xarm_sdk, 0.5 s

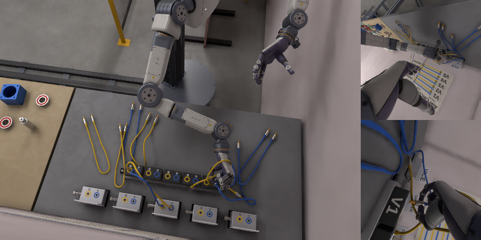R 560 -670 90, -9 -95 -31, 99 -12 7, 1, tips 16 36 105, 22 57 108, 6 46 62, -10 43 56, -22 42 51. L 540 -250 330, 55 -84 2, 71 48 52, 96, tips 15 12 123, 21 -106 124, 4 -106 125, -13 -107 122, -28 -104 102. Base. Camera 548 -877 1184, -22 32 -92, 84 55 -1
right.set_servo_cartesian([559.9, -669.9, 90.2, 167.1, 71.5, 71.1])
right.set_gripper_position(5)
right.move_thumb(15.8, 35.7, 105.3)
right.move_index(22.0, 57.1, 108.2)
right.move_middle(6.4, 45.6, 62.0)
right.move_ring(-9.8, 42.8, 55.9)
right.move_little(-22.4, 41.6, 50.8)
left.set_servo_cartesian([539.9, -250.4, 330.0, 87.7, 58.4, 31.3])
left.set_gripper_position(850)
left.move_thumb(15.0, 12.0, 123.1)
left.move_index(21.1, -105.7, 124.2)
left.move_middle(4.0, -106.2, 125.3)
left.move_ring(-12.6, -106.9, 121.6)
left.move_little(-28.2, -104.4, 102.2)
base.move(0.0, 0.0, 0.0)

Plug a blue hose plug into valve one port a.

right.set_servo_cartesian([558.1, -667.3, 78.4, 167.4, 71.1, 71.3])
right.set_gripper_position(0)
right.move_thumb(20.1, 55.8, 93.7)
right.move_index(23.1, 37.7, 94.5)
right.move_middle(6.4, 45.4, 62.1)
right.move_ring(-10.1, 43.3, 55.6)
right.move_little(-21.5, 42.1, 50.3)
left.set_servo_cartesian([539.7, -250.3, 330.2, 87.7, 58.4, 31.3])
base.move(0.1, 0.0, 0.0)
